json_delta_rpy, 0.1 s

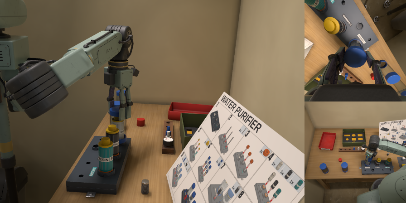R 515 -39 150, 0 1 -100, -58 82 1, 56. Base. Camera 437 -935 459, 20 94 -29, 98 -20 4

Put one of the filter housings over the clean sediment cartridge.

{"arm": {"position": {"x": 0.0, "y": 0.0, "z": -1.2}, "grip": 0.39}}
